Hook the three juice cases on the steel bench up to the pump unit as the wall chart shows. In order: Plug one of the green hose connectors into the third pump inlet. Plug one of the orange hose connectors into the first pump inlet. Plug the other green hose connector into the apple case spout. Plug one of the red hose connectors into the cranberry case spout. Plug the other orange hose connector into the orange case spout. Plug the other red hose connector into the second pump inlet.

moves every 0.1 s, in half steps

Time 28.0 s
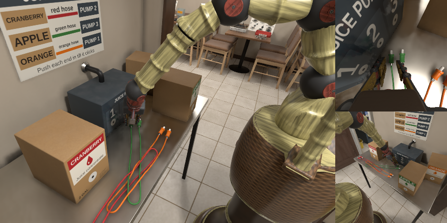C536 R471656445487589544599510509033e548515403

hold
hold
hold
R502496500
R502496500500502502500
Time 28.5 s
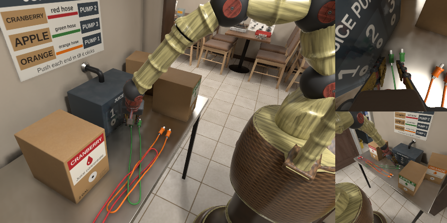C536 R471655445489589545599510505033e548516403

R501496504492504500500
R502494509482506498500
R502492511476508496500
R502490511476508498500
R502492509478508499500
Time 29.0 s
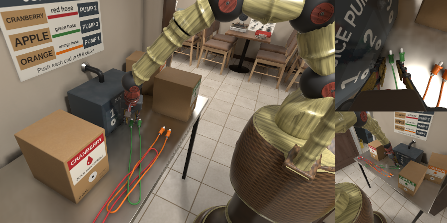C536 R470655447492594534600509499033e546513409

R503492505484506498500
R503494503490502500500
hold
hold
hold
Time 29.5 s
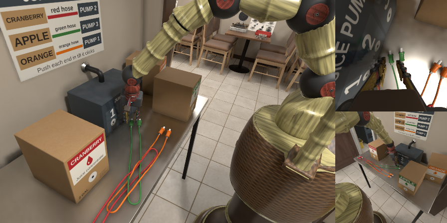C536 R470654448494597524600508496033e546512412

R504500493508498502500
R504506484516494502500
R505508479520492503500
R505506481520492503500
R504506482520492503500
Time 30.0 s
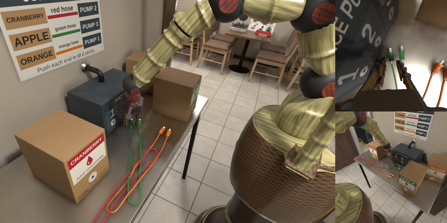C536 R471656444491593536600509501033e547514406

R504506484520492503500
R504512493512494503500
R501516504
R501520513
R501520513
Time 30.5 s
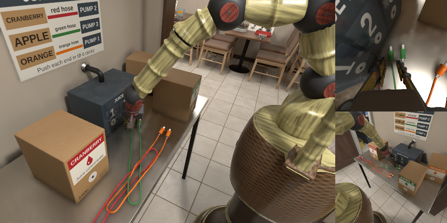C536 R471660443488589543599511506033e546519403

R501510506
hold
hold
hold
hold
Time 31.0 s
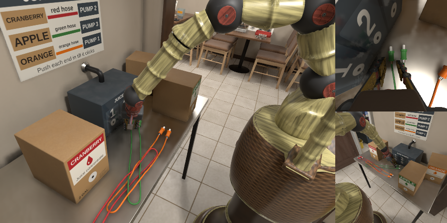C536 R470662444488589543599511506033e546520403

R501500502
R501502502
R503502503
R503502503
R503504505
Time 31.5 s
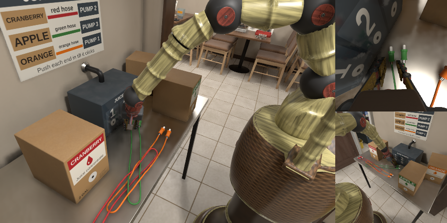C536 R470663445487589543599511506033e545521403

R504496501
hold
hold
hold
hold
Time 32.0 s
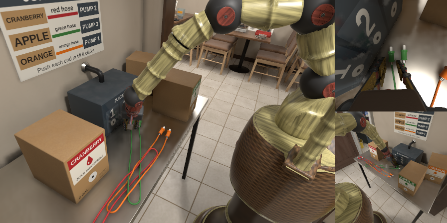C536 R470663445488589543599511506033e546521403

hold
R504494499502500500500
R506492499
R504492507
R503494515
R502496519
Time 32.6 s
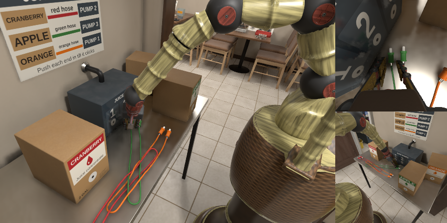C536 R470663446488589544599511506033e546521404

R502498519
R501498513
R503500505
R502498500
hold
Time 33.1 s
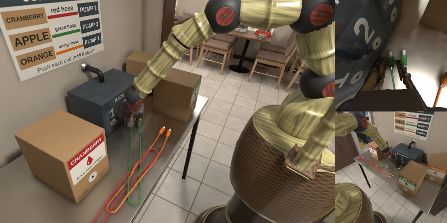C536 R470663449488589544599511506033e546521405

hold
hold
hold
R500498500
hold
hold
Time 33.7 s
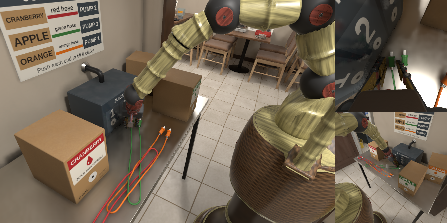C536 R470663449488589544599511506033e545521405

hold
R503498497500500500467
hold
hold
R505498497
hold
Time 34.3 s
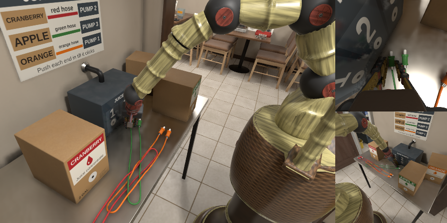C536 R469663449487589544599511506022e545522405

hold
hold
hold
hold
hold
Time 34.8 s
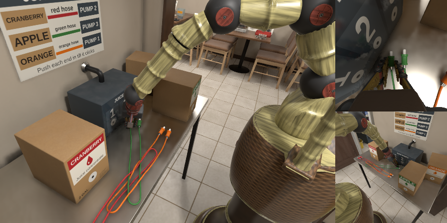C536 R470663448487589544599511506019e546521405

hold
hold
hold
R507474489
R512452484500496498500
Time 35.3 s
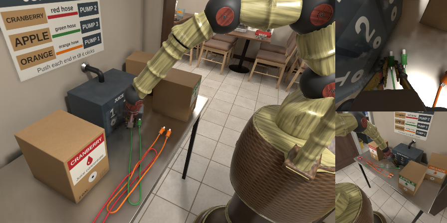C536 R470663448488589544599511506019e546520405

R519440509497478495500
R531450542492458490500
R535458568491446486500
R537464579492442484500
R532468580494440482500
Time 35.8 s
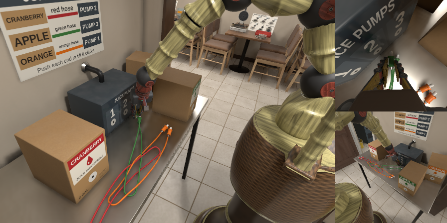C536 R477650458482592534591503542019e553505414

R531474575496440483500
R528484564500442482500
R524492555502444482500
R518498543505448481500
R514502536507454481500
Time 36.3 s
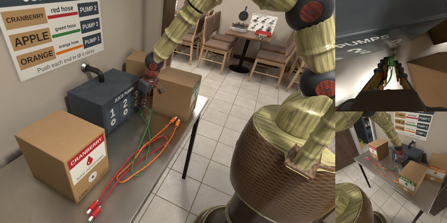C536 R483647475483596524557490581019e554499428

R511508531508466483500
R508514527507478487500
R501520521
R499522512
R501512506
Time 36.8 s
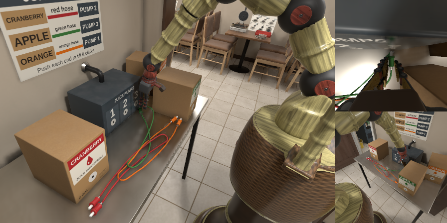C536 R484653481488596525541482589019e551505432

hold
R504496499500498500500
R504496499
hold
hold
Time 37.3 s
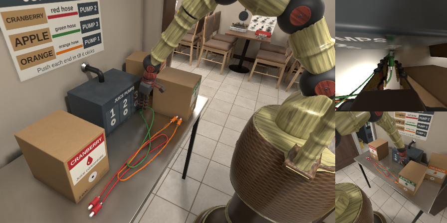C536 R484653481488596525540482590019e551505432

hold
hold
R499494498500500502500
R497494497
R495494497498500501500
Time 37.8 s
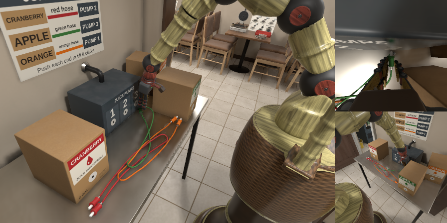C536 R483653481487596525541482590019e551505432

R496496499
R495496503
R495496503
R493496504
R491496504
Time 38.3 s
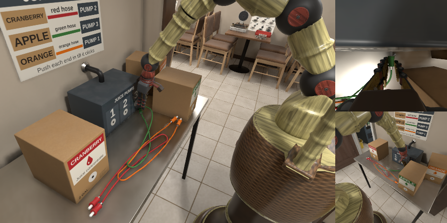C536 R481653481487596524541483590019e550506432

R488498507
R484498508
R502498500500500502500
hold
hold
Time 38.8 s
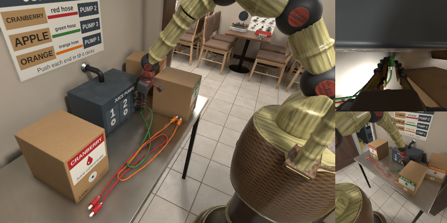C536 R481653481487596524541483590019e550506432

hold
hold
hold
R509498498502500500500
R514498495
R514496493
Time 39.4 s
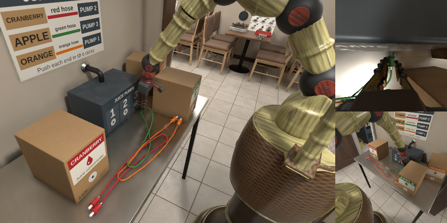C536 R482653481487596524541483590019e550505432

R514496493
R511496496
hold
hold
hold
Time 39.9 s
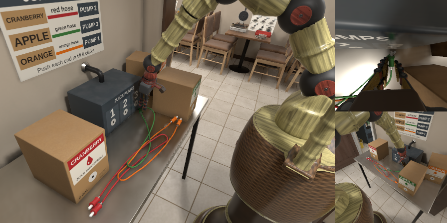C536 R484653480487596524541483590019e551505432

hold
hold
R502496500
R500494502
R498494501498500500500
R496492501
